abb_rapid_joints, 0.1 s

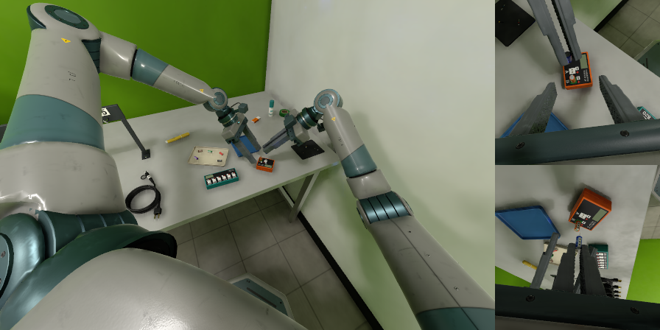R joints 60 -4 -43 75 -103 97 124, 590 193 102, -27 60 -75, -88 -48 -7, 8. L joints -59 128 35 110 -45 31 -60, 576 236 66, 11 -56 -82, -98 -19 0, 72. Torso joints 647. Camera 126 39 549, 59 30 -75, 46 -89 0
T_ROB_R: MoveAbsJ [59.9,-4.0,-42.8,75.3,-103.1,97.0,123.7], vmax, fine, tool0;
T_ROB_R: g_MoveTo 8.4;
T_ROB_L: MoveAbsJ [-59.4,128.3,35.4,110.2,-44.8,30.9,-59.7], vmax, fine, tool0;
T_ROB_L: g_MoveTo 71.5;
Set_torso [646.6];

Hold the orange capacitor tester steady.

T_ROB_R: MoveAbsJ [59.8,-4.3,-42.5,74.3,-103.0,97.1,127.1], vmax, fine, tool0;
T_ROB_R: g_MoveTo 0.5;
T_ROB_L: MoveAbsJ [-59.4,128.4,35.5,110.2,-44.7,31.1,-59.7], vmax, fine, tool0;
